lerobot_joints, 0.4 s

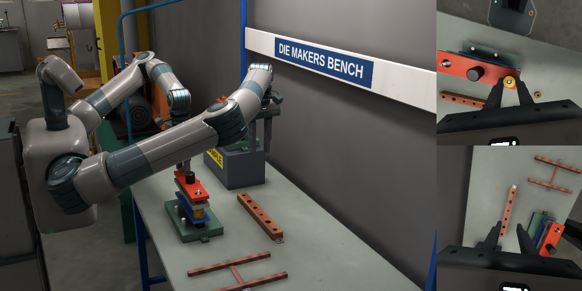R joints 113 18 -95 71 -70 98 -42, 684 -87 278, 0 -1 -100, -99 -12 0, 43. L joints 118 30 -104 124 -70 78 112, 461 97 177, 0 0 -100, -40 92 0, 33. Torso joints 668. Base. Camera 90 -1334 832, 31 88 -36, 94 -34 -2
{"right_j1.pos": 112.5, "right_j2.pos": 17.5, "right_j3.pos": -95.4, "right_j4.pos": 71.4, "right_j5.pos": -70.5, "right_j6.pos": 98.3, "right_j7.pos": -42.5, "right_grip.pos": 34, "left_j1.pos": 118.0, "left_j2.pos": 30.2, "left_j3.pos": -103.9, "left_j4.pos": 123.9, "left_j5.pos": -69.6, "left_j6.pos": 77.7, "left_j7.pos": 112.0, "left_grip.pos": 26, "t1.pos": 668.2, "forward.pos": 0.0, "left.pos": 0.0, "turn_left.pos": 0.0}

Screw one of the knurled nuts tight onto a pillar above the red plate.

{"right_j1.pos": 112.5, "right_j2.pos": 17.6, "right_j3.pos": -95.4, "right_j4.pos": 71.7, "right_j5.pos": -70.5, "right_j6.pos": 98.1, "right_j7.pos": -42.3, "right_grip.pos": 34, "left_j1.pos": 112.0, "left_j2.pos": 31.2, "left_j3.pos": -96.7, "left_j4.pos": 124.0, "left_j5.pos": -72.0, "left_j6.pos": 83.6, "left_j7.pos": 52.4, "left_grip.pos": 0, "t1.pos": 669.6, "forward.pos": -0.1, "left.pos": 0.1, "turn_left.pos": 0.0}
